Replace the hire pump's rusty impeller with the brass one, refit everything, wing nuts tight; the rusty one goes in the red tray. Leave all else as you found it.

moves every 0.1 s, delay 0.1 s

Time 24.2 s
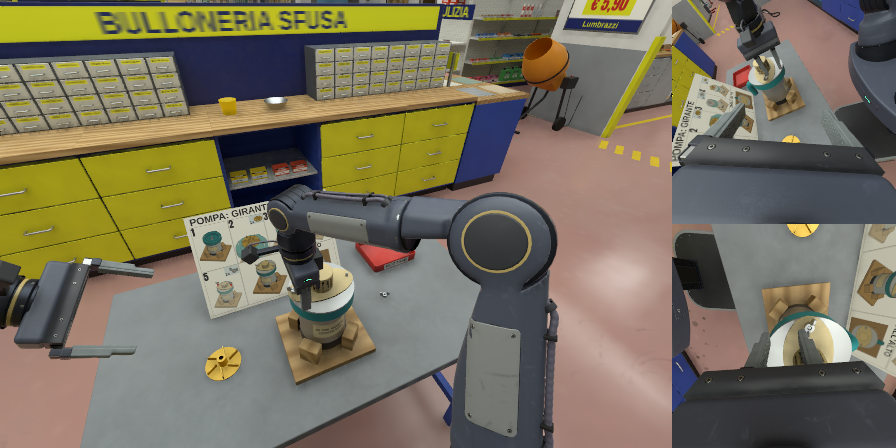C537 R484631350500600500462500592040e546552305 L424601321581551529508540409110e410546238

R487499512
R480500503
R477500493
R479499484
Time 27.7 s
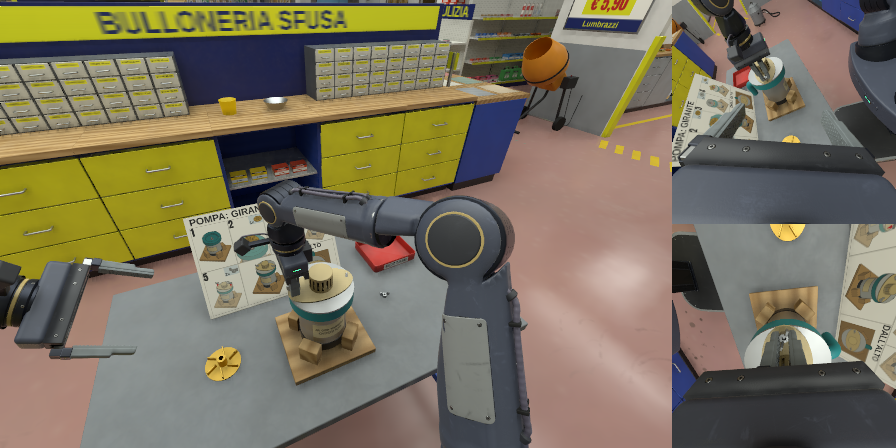C537 R478633357500600500462500593012e539557311 L424601321581551529508540409110e410546238

R501499499500456501500
R501499499500448500500
R501499499500447500500
R501499499500446500500e508509510
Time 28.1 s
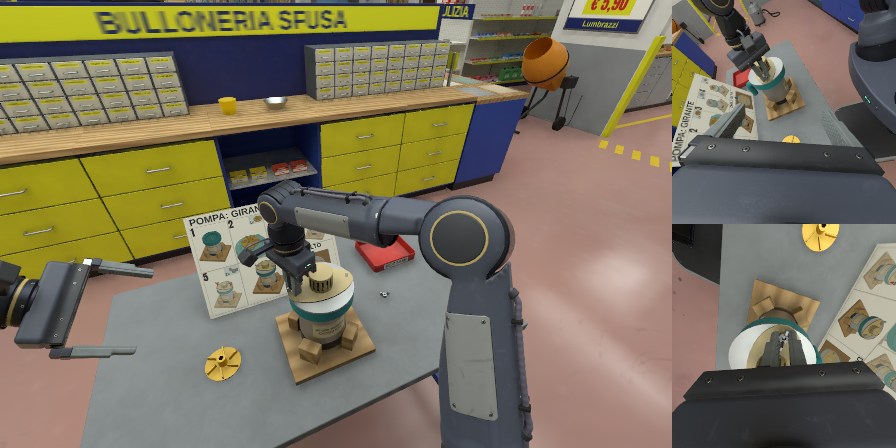C537 R478633357500600500415500553012e541559314 L424601321581551529508540409110e410546237

R501499499500450500500
R501497499500468500500
R501496499
R501497499
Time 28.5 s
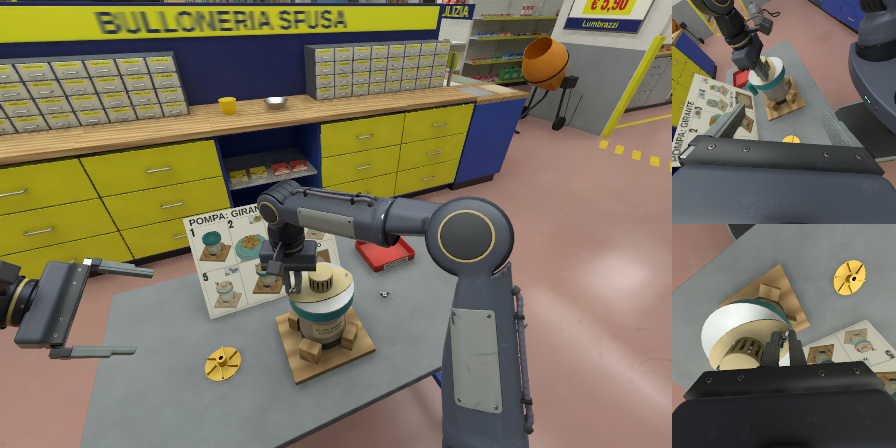C537 R478632357500600500400500498012e543561316 L424601321581551529508540409110e410546237

hold
hold
R501489499
R501481496
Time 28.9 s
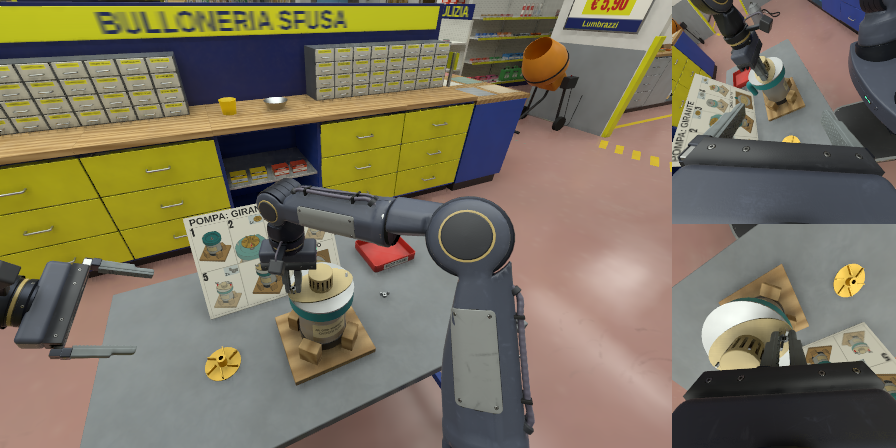C537 R478631357500600500400500499012e543561316 L424601321581551529508540409110e410546237

R500482484500505501500
R498488470500510500500
R497492457500514500500
R498496450500517500500e508484479
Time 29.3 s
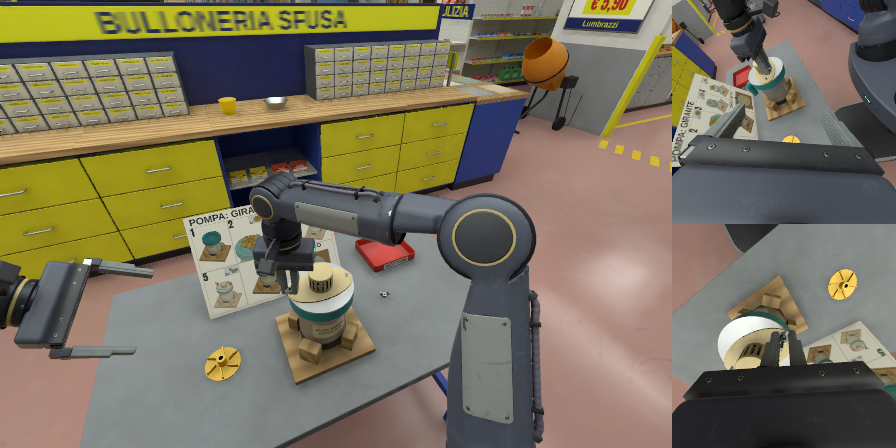C537 R477625346500600500401500512012e545555309 L424601321581551529508540409110e410546237

R498499448499519500500
R497503449499519500500
R497511457500518500500
R499519464500519500500
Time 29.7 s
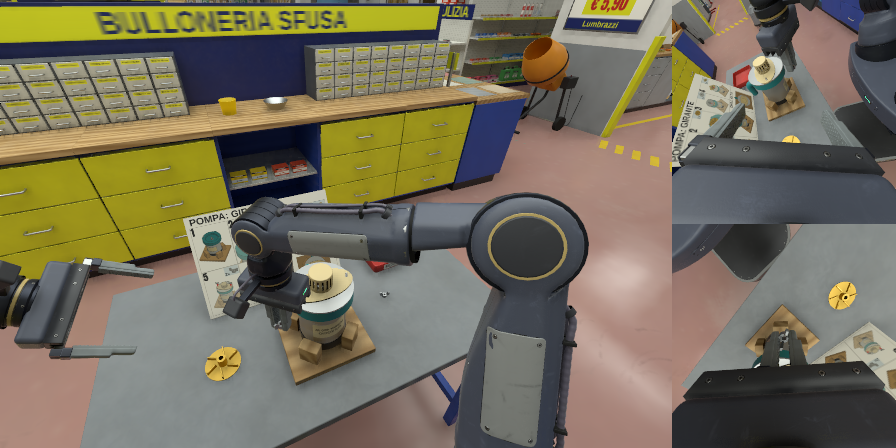C537 R475626327500600500406500535012e547550302 L424601321581551529508540409110e410546238

R500526473499519501500
R499532480499519501500
R500539487500518500500
R500545492500518500500e484507512
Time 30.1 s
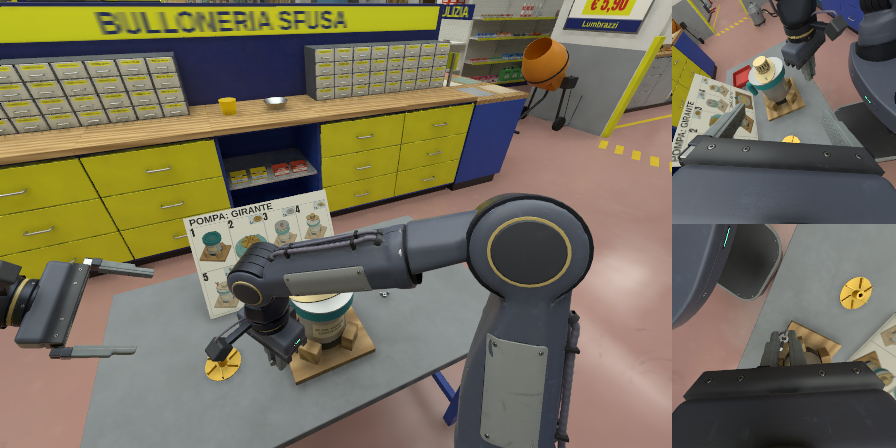C537 R474638317500600500420500560012e545548299 L424601321581551529508540409110e410546238

R500549496500518500500e481510515
R501552499500519500500e477513516
R501552499501519500500e474514515
R501550499501517501500e472514514
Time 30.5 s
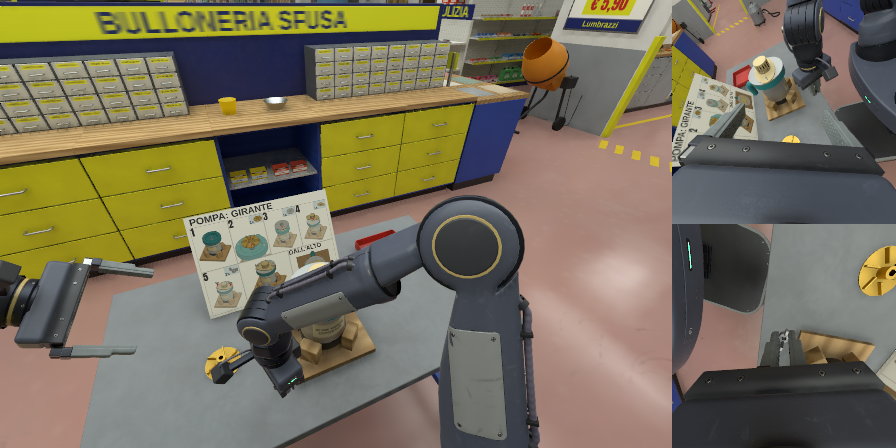C537 R474663316501600500443501582012e533554306 L424601321581551529508540409110e410546238

R501543499500511501500e474514513
R501538500e477516512
R500529500e482514509
R501522499e486511507
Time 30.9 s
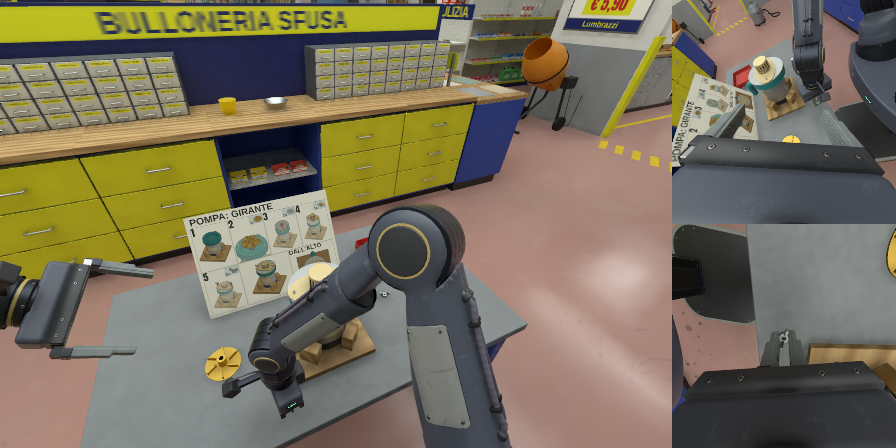C537 R474679316500600499451501587012e525559311 L424602321581551529508540409110e410546238

R501514499e490507505
R501510500e493506503
R501508500e495505502
R501507499e496505503
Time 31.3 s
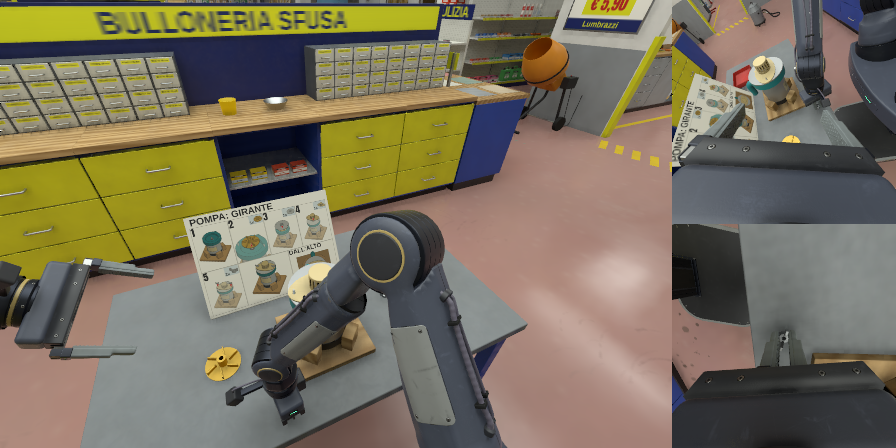C537 R474686316500600499451501587012e520563313 L424601321581551529508540409110e410546238

R501504499
hold
hold
R501499499
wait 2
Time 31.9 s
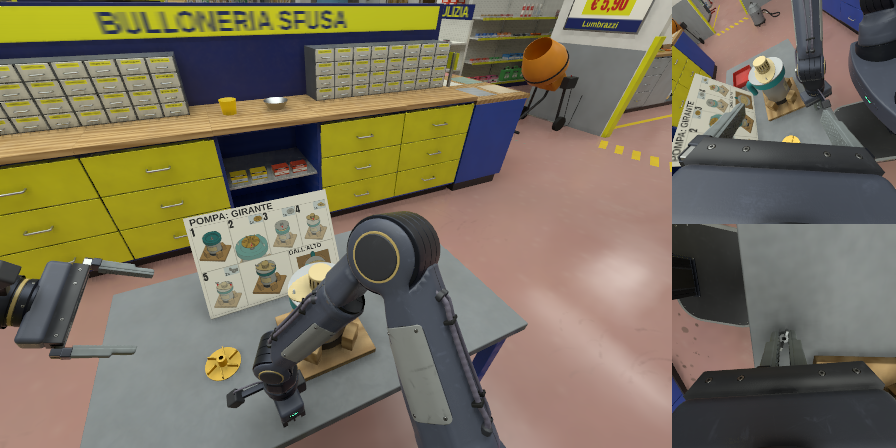C537 R474686315500600499451500587012e519564313 L424601321581551529508540409110e410546238

hold
R501500500500500500519
hold
hold
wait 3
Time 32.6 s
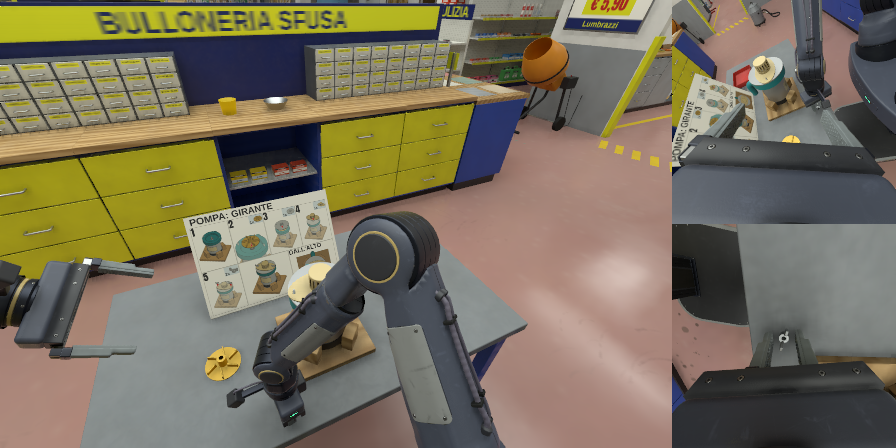C537 R474687315500600499451501587031e519564313 L424601321581551529508540409110e410546238

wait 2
R501490500
R500479500500501501540
R500466499500503503540
R499456499499506506540
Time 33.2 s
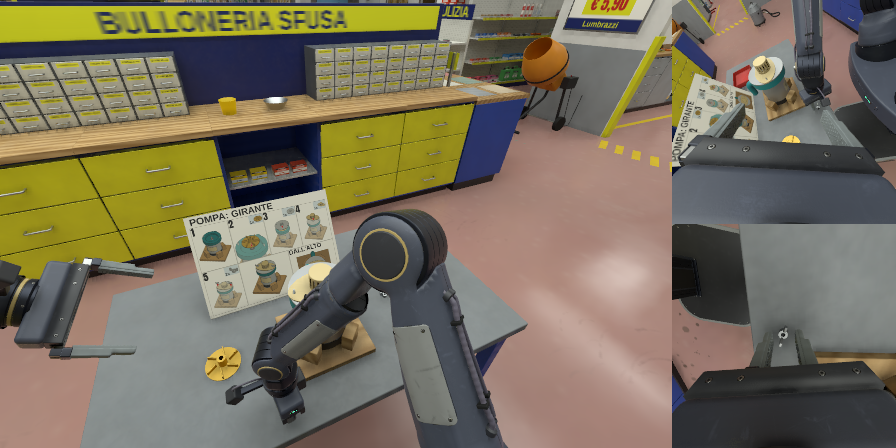C537 R474681315499600499452500588031e525559310 L424601321581551529508540409110e410546238

R499451499497509509540
R499447499496511511540e546481483
R498447499496511511533e544484481
R498446499496512512500e541485476
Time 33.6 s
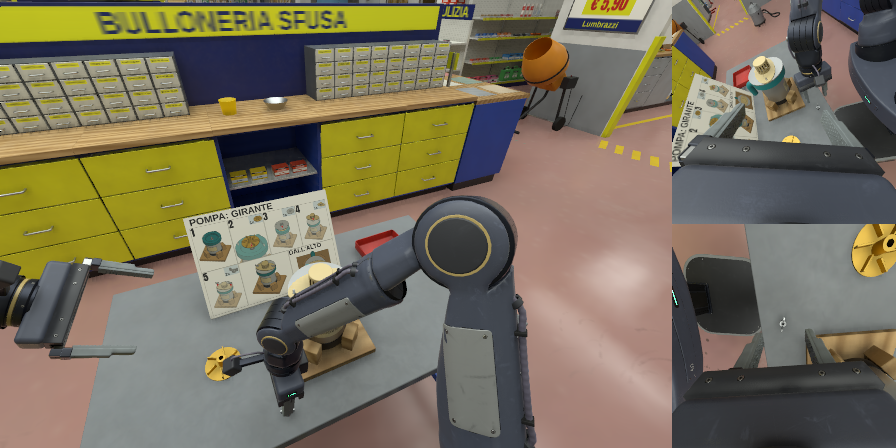C537 R473662315487599497462498593067e539552305 L424601321581551529508540409110e410546238

R499448500496512512500e537487474
R500447502496512513500e535489472
R504452506496512513500e532492472
R508456511497513513500e529494472
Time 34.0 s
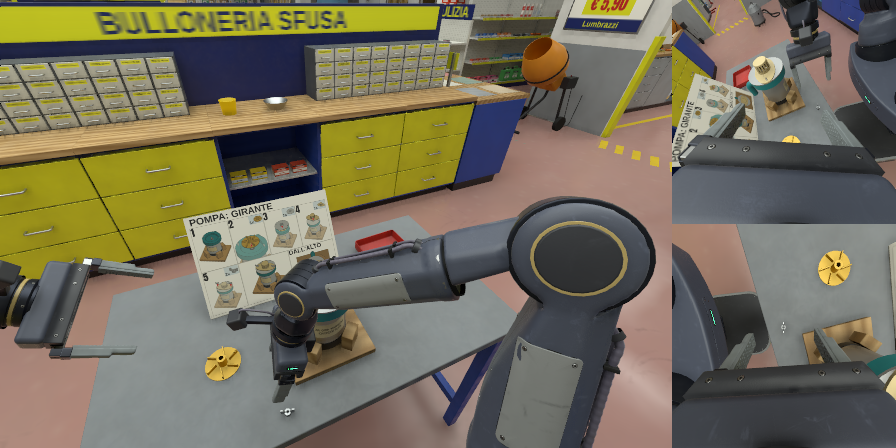C537 R473636316466594496482498598086e559545290 L424602321581551529508540409110e410546238

R512465516498513512500
R516471520499512513500
R522476526500512513500
R527481530502513513500
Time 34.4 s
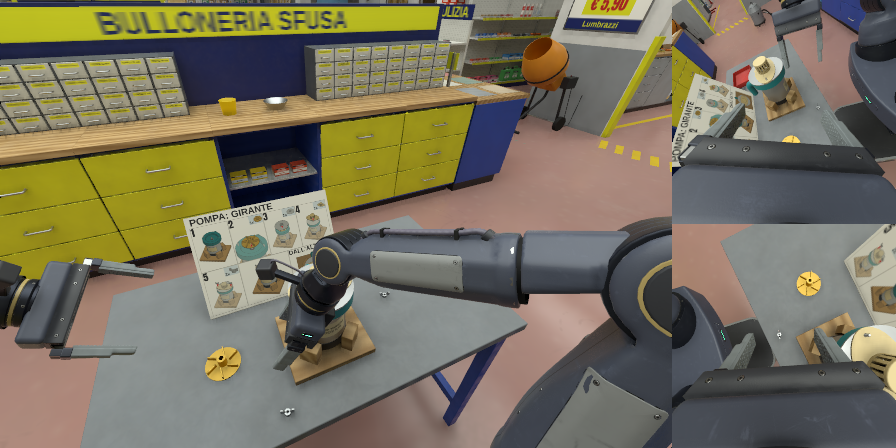C537 R478622324448586502501499600086e568544278 L424602321581551529508540409110e410546238

R531488535502513513500
R533493537502512513500
R536496540502512513500
R536497539503512512500
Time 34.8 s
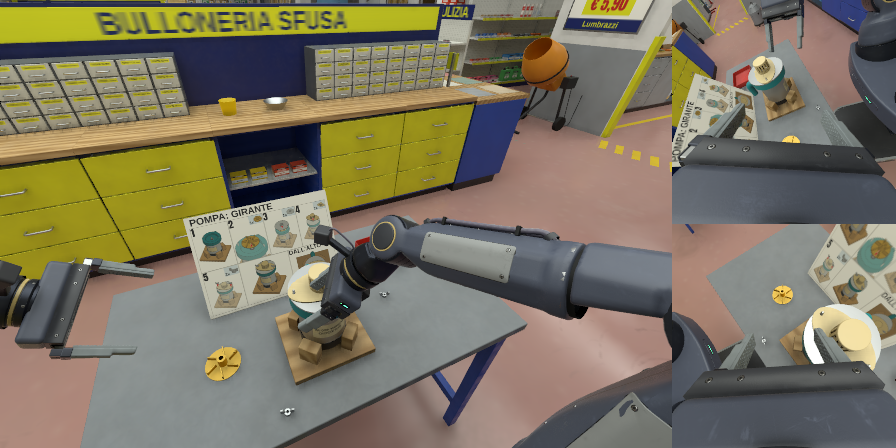C537 R490617337436576513518498598086e571543271 L424602321581551529508540409110e410546238

R531498536503512511500
R526499531502511511500
R516503525501507508500
R506506519501504504500
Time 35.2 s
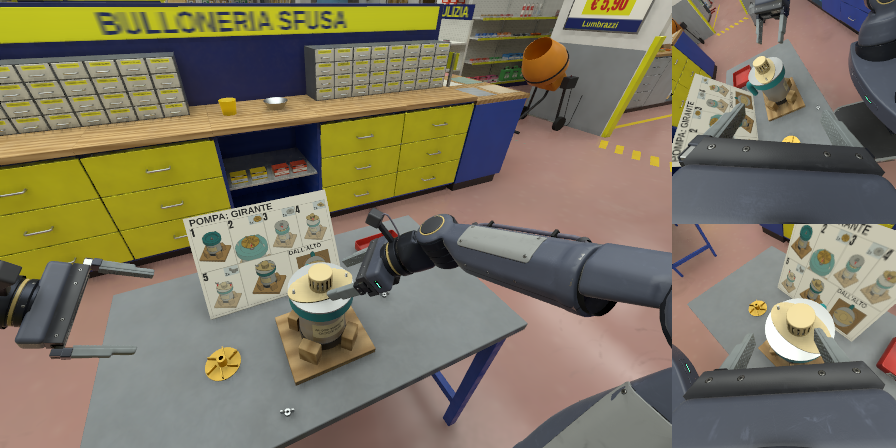C537 R505617354427562529537500593086e573544274 L424602321581551529508540409110e409546238

R498507512
R494506505
hold
R499501499
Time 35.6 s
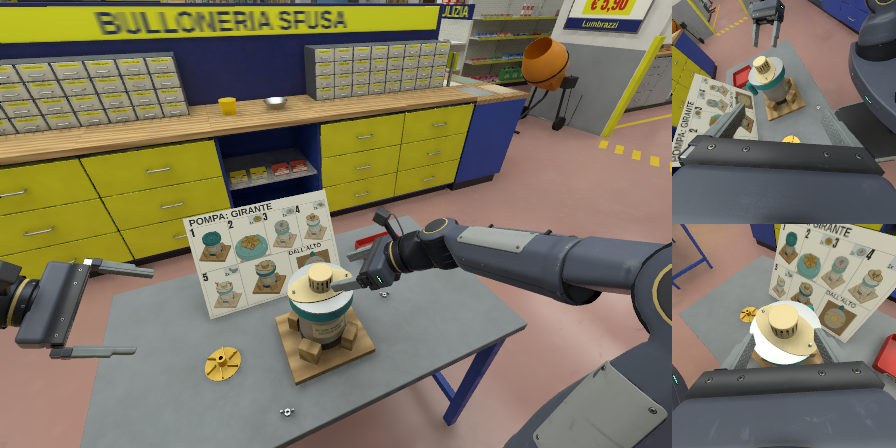C537 R504620359426560531539500592086e573545278 L424602321581551529508540409110e410546238

hold
hold
R494504502
R487509504
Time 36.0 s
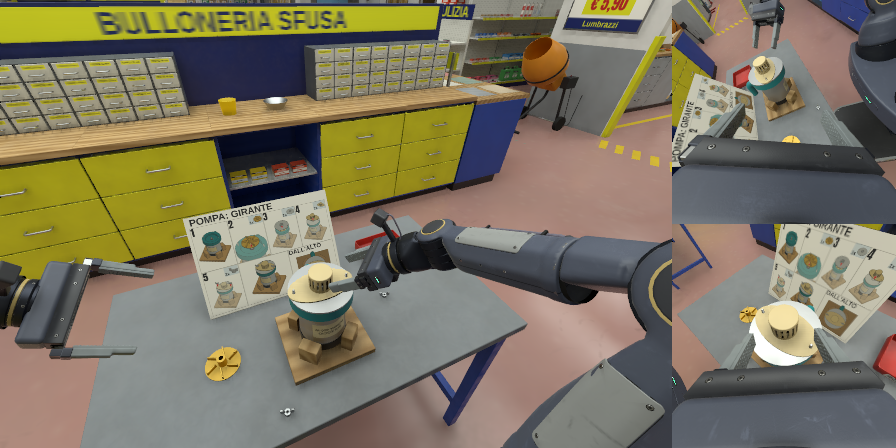C537 R503620359426560531539500592086e573546278 L424602321581551529508540409110e410546238

R483513506
R481514507
R481515507
R483513506500500500484
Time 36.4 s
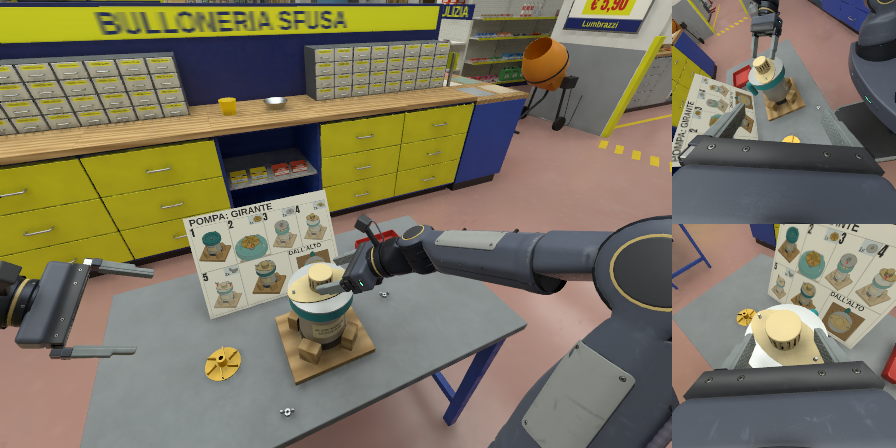C537 R496626362426560531538500592086e572548286 L424602321581551529508540409110e410546238

R487509504
R491506502
R496503501
hold
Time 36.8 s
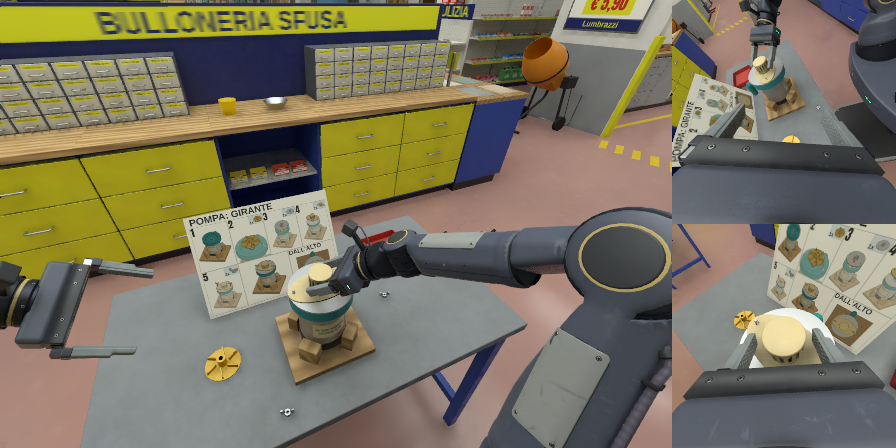C537 R490630364426560531538500592069e571551294 L424602321581551529508540409110e410546238

hold
R500499499500500500460
R500499499500500500460
R501499499500500500460
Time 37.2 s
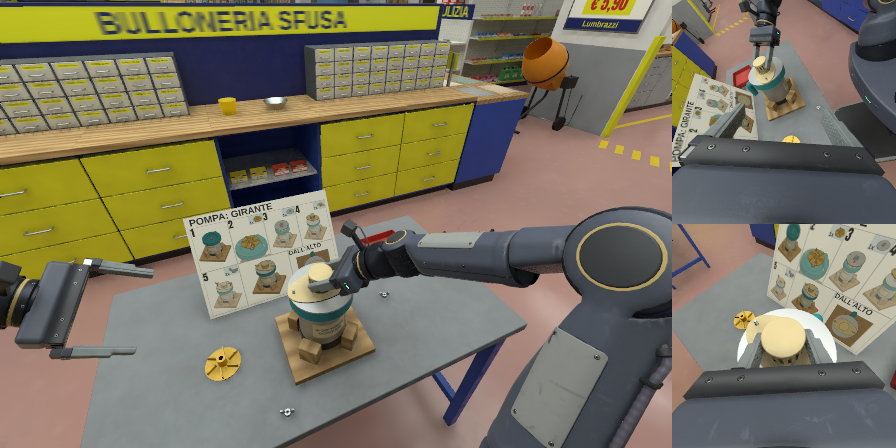C537 R490630365426560531538500592056e571551294 L424602321581551529508540409110e410546238

R501499499500500500490
R501499499500500500490
R500499499500500500490
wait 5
R501490499
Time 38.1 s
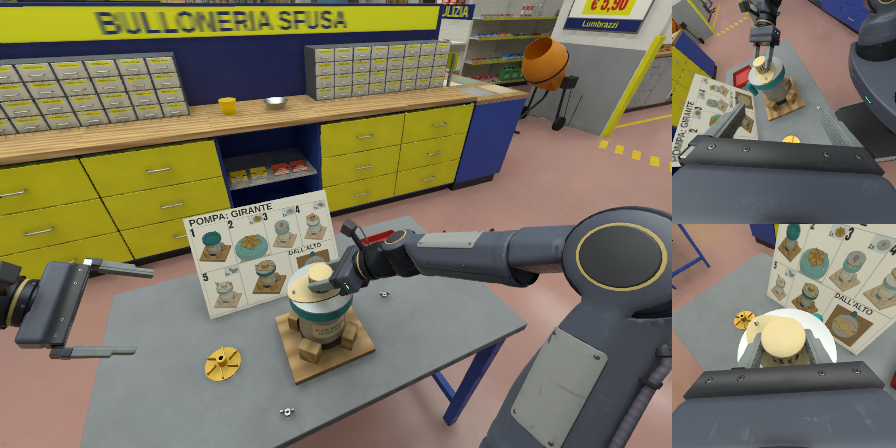C537 R490630365426560530539500592055e571551294 L424602321581551529508540409110e410546238

R502481499
R508477499501502500500
R517479500501504500500
R532486500500508500500
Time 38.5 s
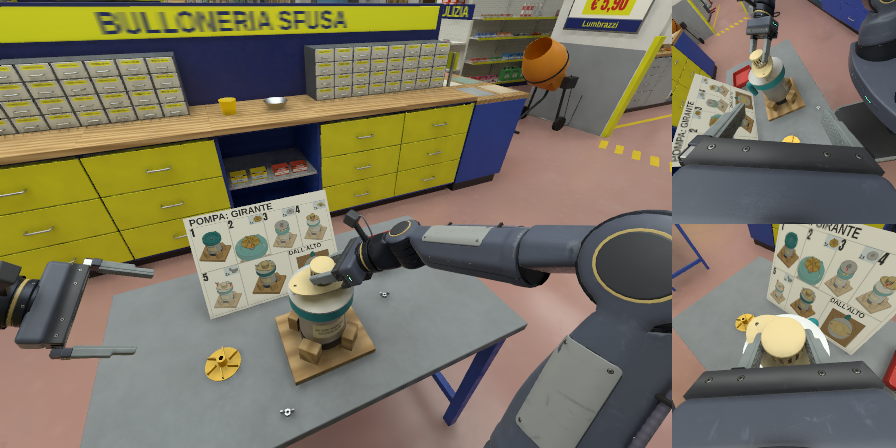C537 R494622365427560533541500591055e571547287 L424602321581551529508540409110e410546238

R545494501500511500500
R553497502500513501500
R555497502500514500500
R557498501500515500500
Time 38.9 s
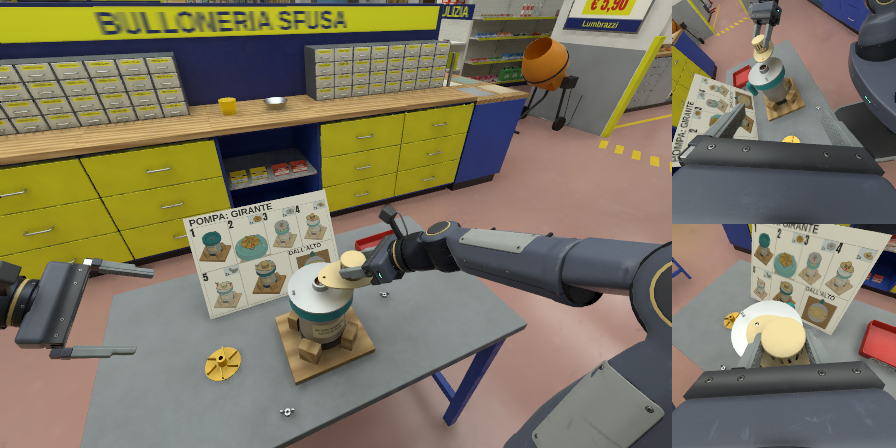C537 R515620365434560546557500582055e573544274 L424602321581551529508540409110e409546238

R556500501500515500500
R554506502500515500500
R552513502500516500500
R546524501500514500500
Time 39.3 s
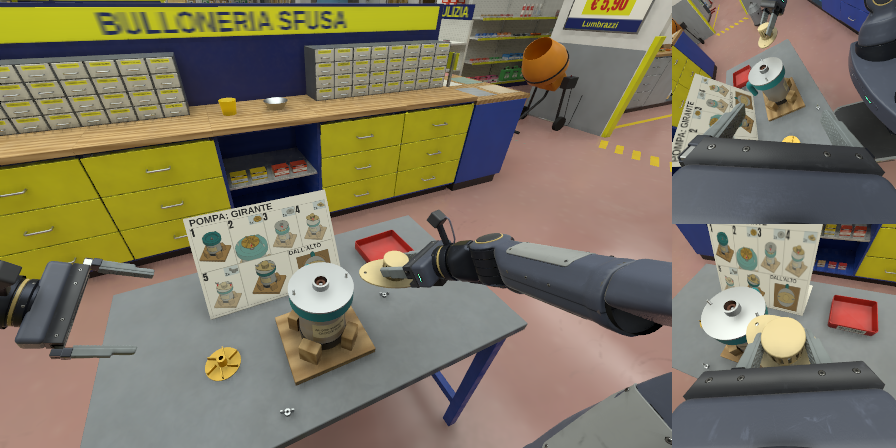C537 R538623366446560560575501567055e572543267 L424602321581551529508540409110e409546238

R537533500500510500500
R525543500500505500500
R515550499500503499500
R507552499500502499500
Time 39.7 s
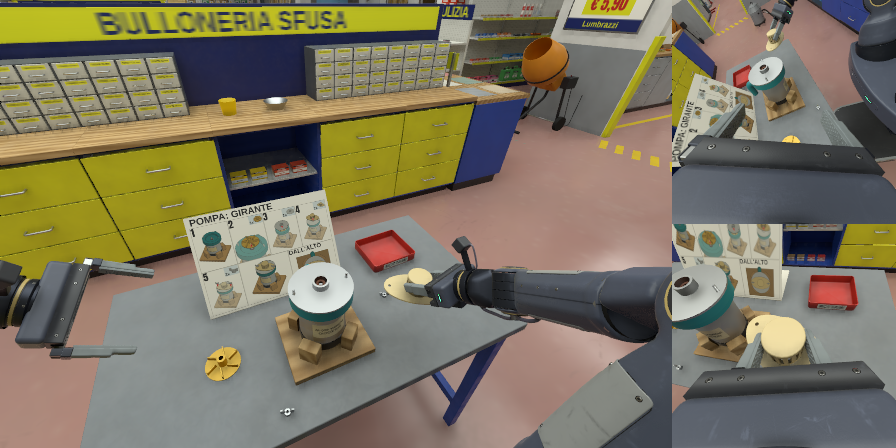C537 R550641367453560565581501559055e576547277 L424602321581551529508540409110e409546238

R502552498500502500500e521524538
R500552499
R500550499500502500500
R500545499
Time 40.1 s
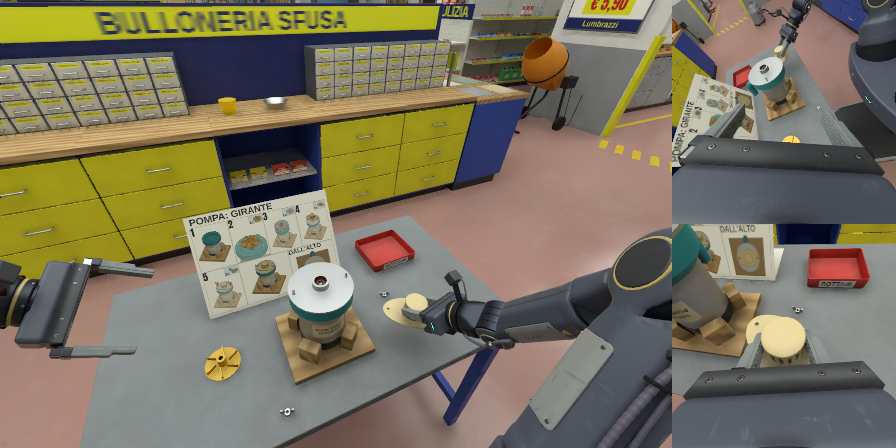C537 R551661366454560565582501557055e583555290 L424601321581551529508540409110e409546238

R500537499
R501529499
R500521499
R500514499
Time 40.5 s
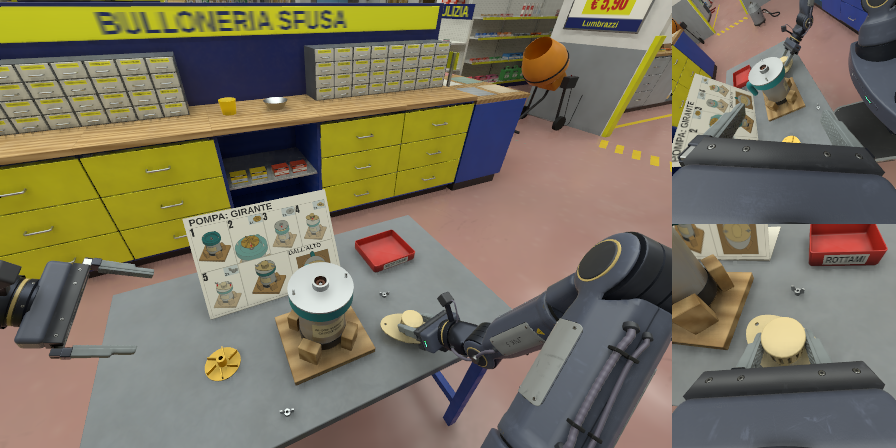C537 R551678366455560566583501556055e589568304 L424601321581551529508540409110e409546238

R500510499
R500508499
R500506499
R500503499
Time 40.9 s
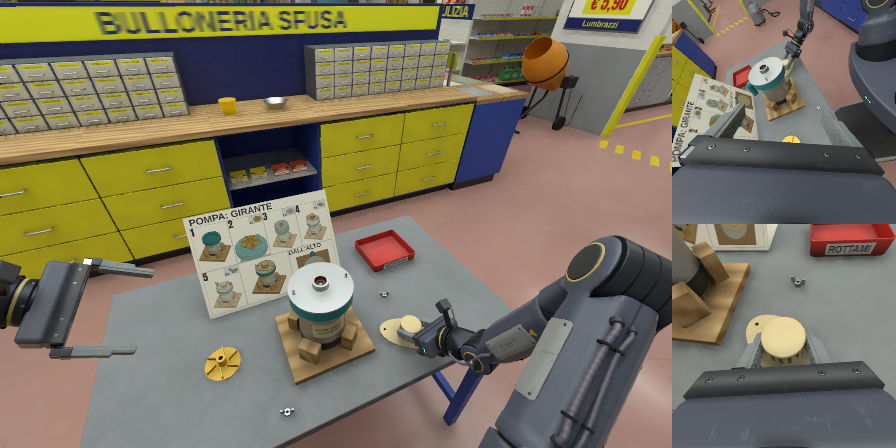C537 R551682366455560566583501556055e590571307 L424601321581551529508540409110e409546238

hold
hold
R500500499500500500518
hold
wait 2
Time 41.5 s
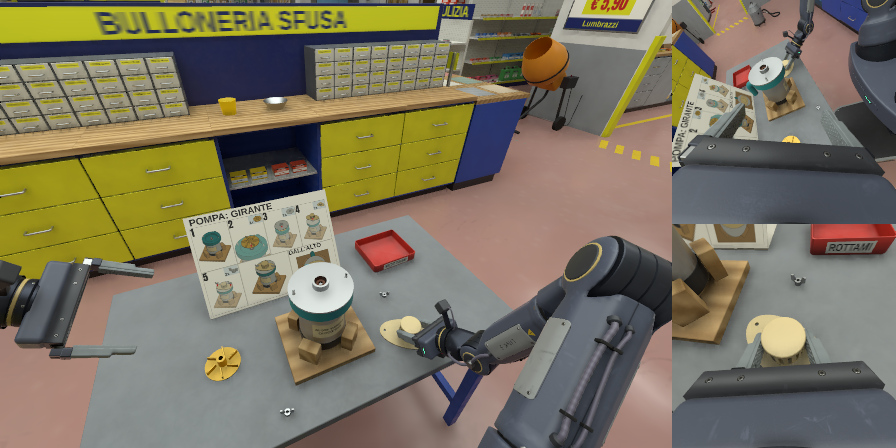C537 R551682366455560566583500556056e590572308 L424601321581551529508540409110e409546238

hold
hold
hold
hold
R501489498
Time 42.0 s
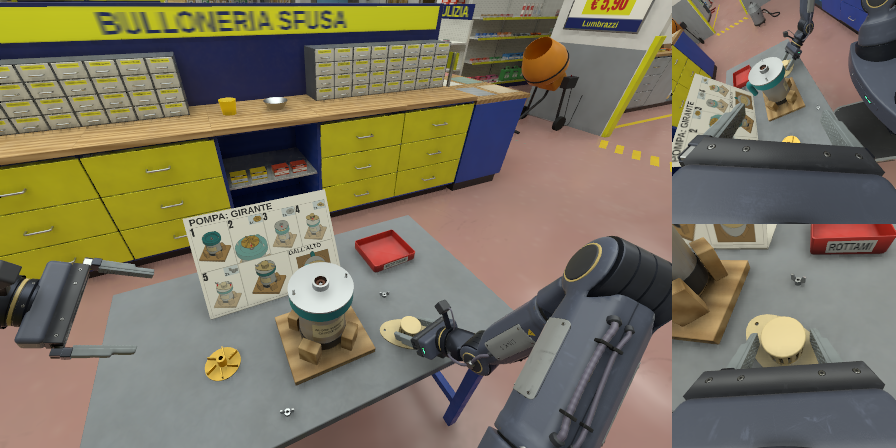C537 R551682366455560566583500556073e590572308 L424601321581551529508540409110e409546238

R502477495500500500497
R503464493500499500500
R501455493501497501500
R497448496501493501500
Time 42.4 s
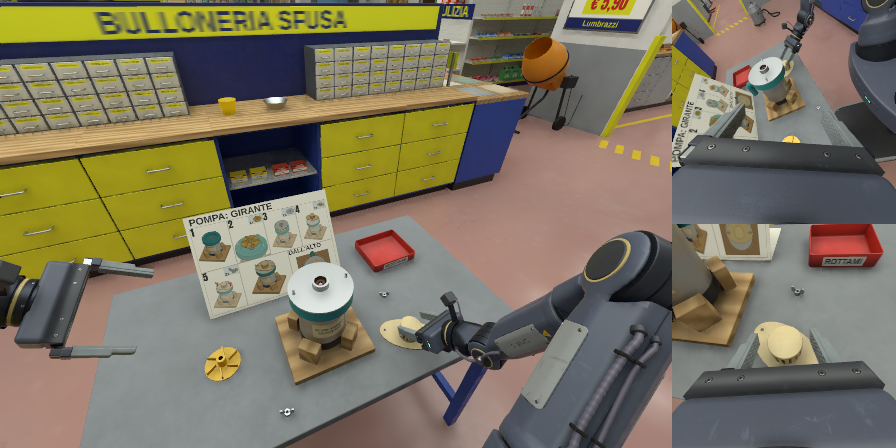C537 R552671364454560566582500557073e588564300 L424601321581551529508540409110e409546238

R493445498501490501500
R491443499501489500500
R489445498500488500500
R485446497500487501500
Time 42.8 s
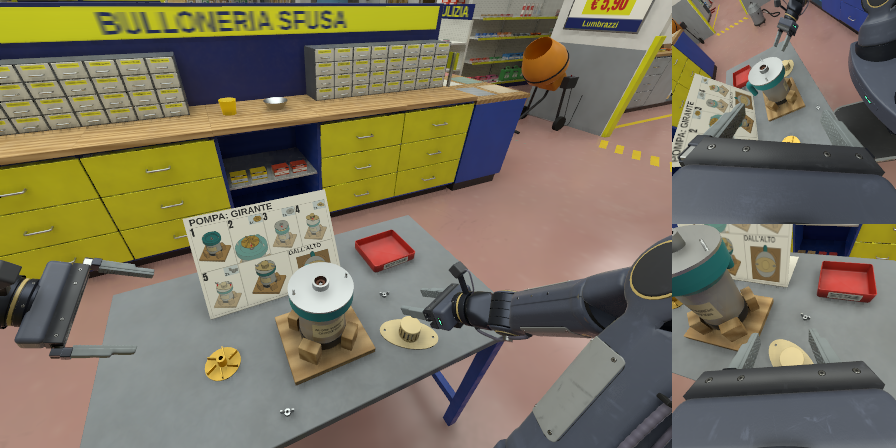C537 R549647364445559559573500568070e580551284 L424601321581551529508540409110e409546238

R479450495500487501500
R469457494500487501500
R458463493501486501500
R450476492501487501500
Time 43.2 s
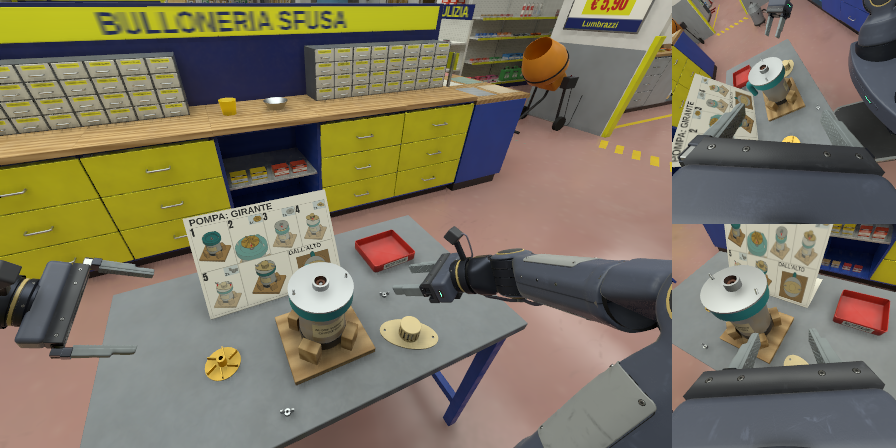C537 R538627362434559547559500581070e574545273 L424601321581551529508540409110e409546238

R447487492501488501500
R448494491500488501500
R452498492500489501500
R460501496501493501500
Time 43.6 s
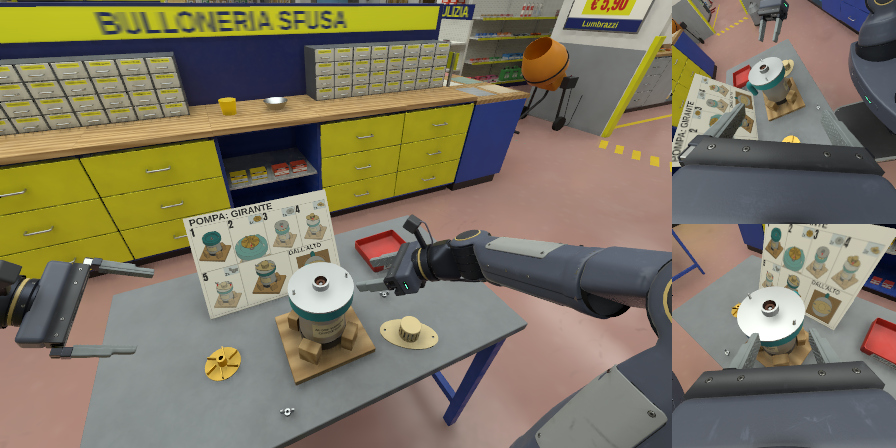C537 R515622359426558535543500590070e573545274 L424601321581551529508540409110e409546238

R469504499
R479506501500499500500
R487506502
R495503502
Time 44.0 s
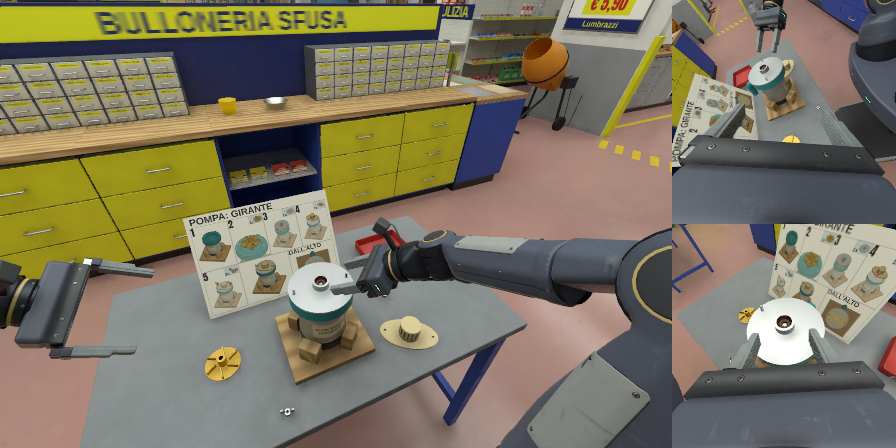C537 R503624359424557531539500592070e573546281 L424601321581551529508540409110e410546238

hold
hold
R493505502
R485511505
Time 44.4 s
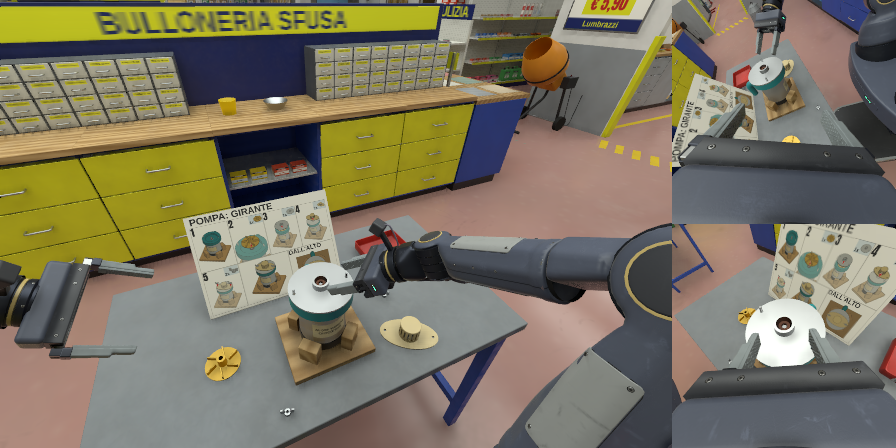C537 R501626360424557532539500592070e572547284 L424601321581551529508540409110e410546238

R481514507
R481514507500499500483
R484511505
R489508504
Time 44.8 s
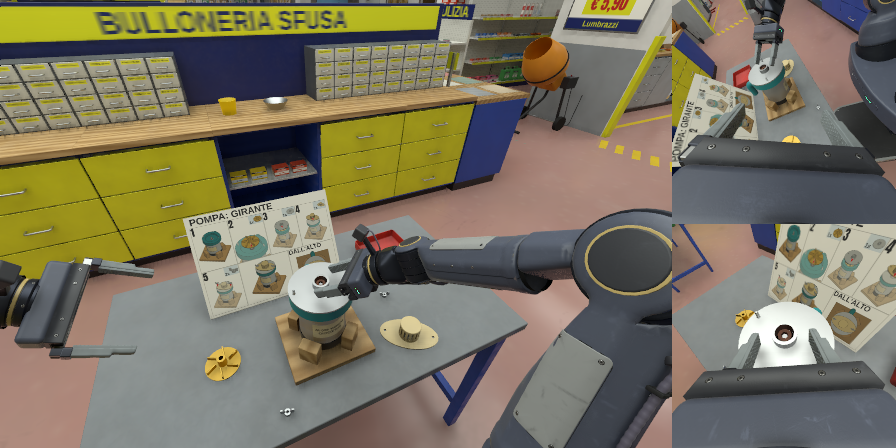C537 R493631363424557530537500593070e571550291 L424601321581551529508540409110e410546238

hold
hold
R500499499
R500499499500500500460
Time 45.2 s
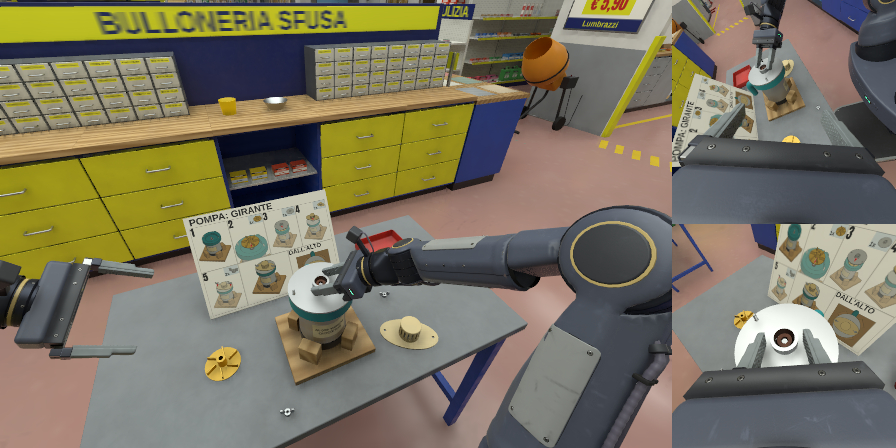C537 R492633364424557531538500593053e571551295 L424601321581551529508540409110e410546238

R500499499500500500460
R501499499500500500461
hold
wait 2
R501490499
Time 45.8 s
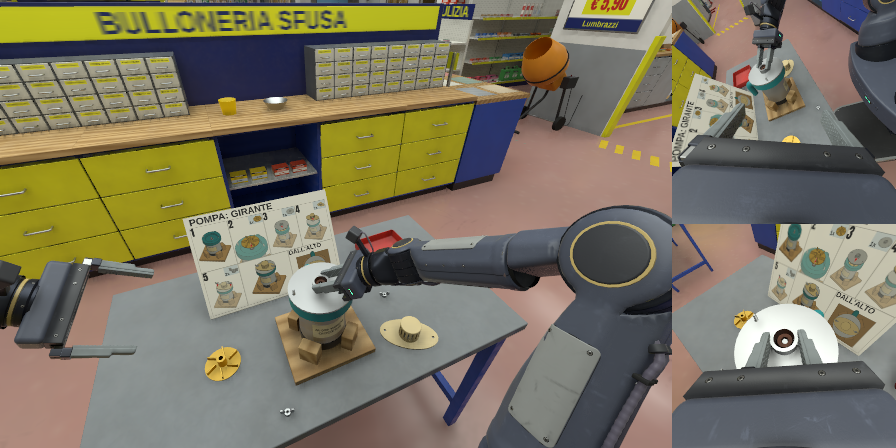C537 R491633364424557531538500593038e571551295 L424601321581551529508540409110e410546238

R501480500
R506475502501501500500
R514477507501503501500
R527485514500505501500
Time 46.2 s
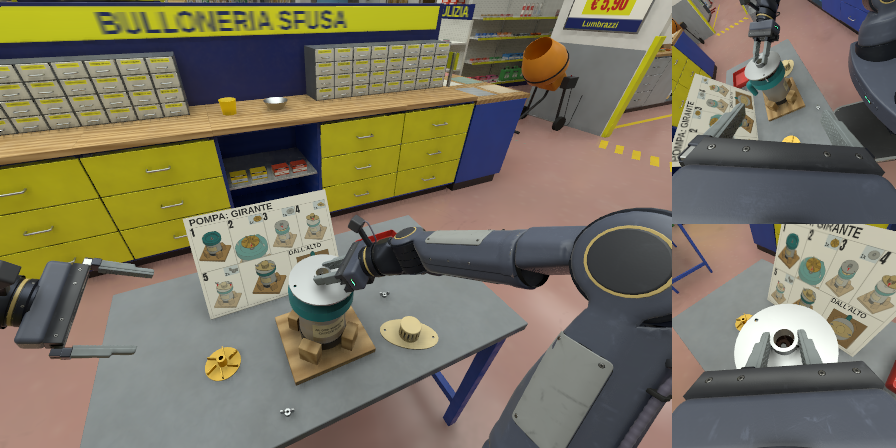C537 R493625365425557532539500592038e570549290 L424601321581551529508540409110e410546238

R538493522500507500500
R545497526500509500500
R549497528500509500500
R550497528500509500500
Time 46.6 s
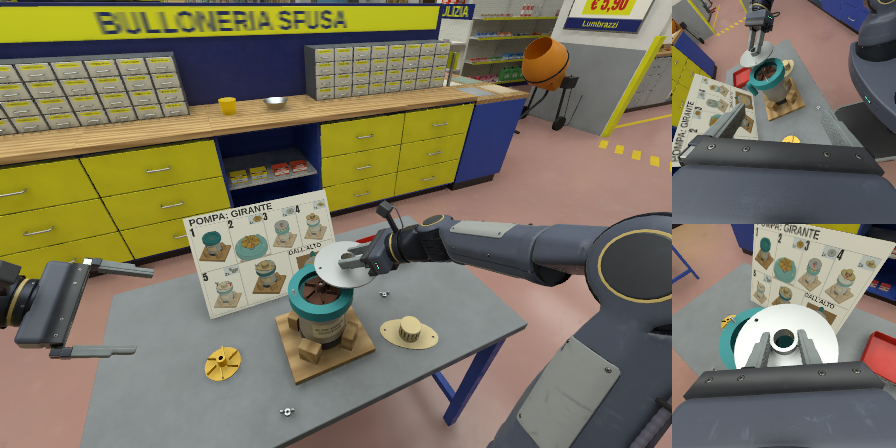C537 R513622376429557541550500587038e572548287 L424601321581551529508540409110e410546238

R549498527501510500500
R548501527501510500500e509507507
R547505526500510500500
R548513527500511500500
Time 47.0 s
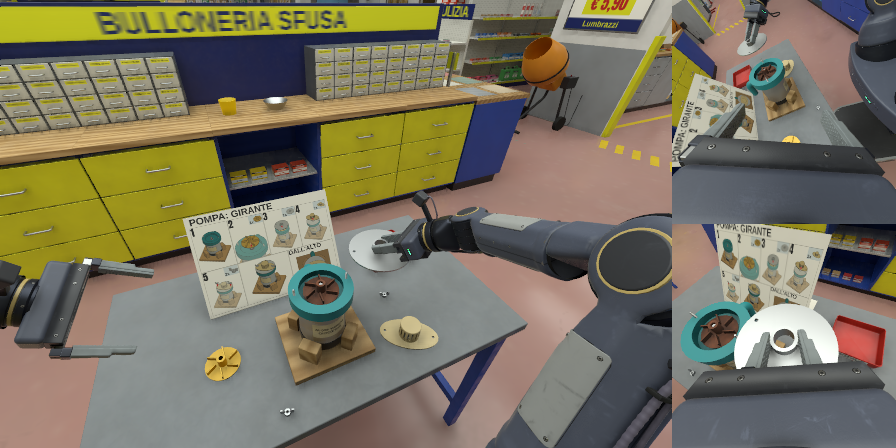C537 R534623388436557551562500578038e576551290 L424601321581551529508540409110e410546238

R545519525500511500500
R541527522500511500500
R538534519500511500500
R533540516501511500500
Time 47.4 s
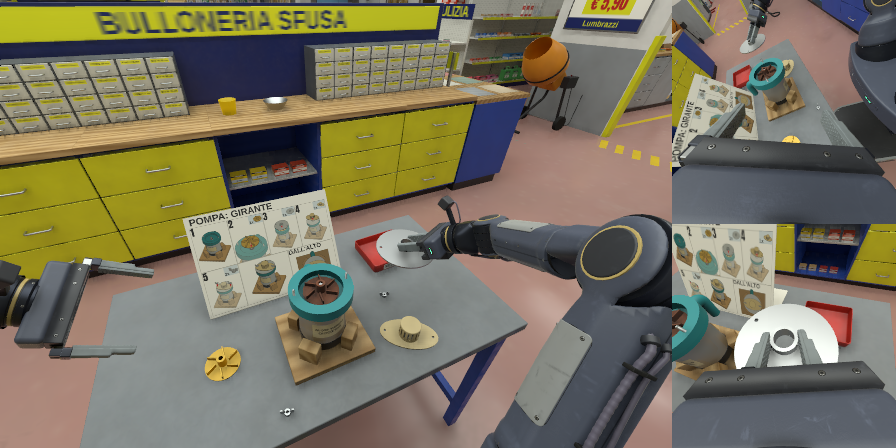C537 R552635398444558560574501568038e580557298 L424601321581551529508540409110e410546237

R529544514501511500500
R525546512500510500500
R523547511500509500500
R522546510500509500500
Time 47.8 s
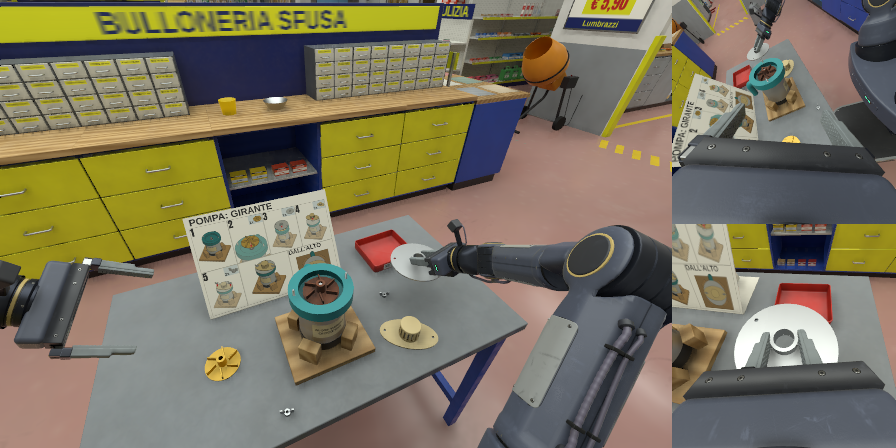C537 R562653403453557567582501557038e585565304 L424601321581551529508540409110e409546237

R520546508500509500500
R513542505500506500500
R507537503
R503530500e514527507
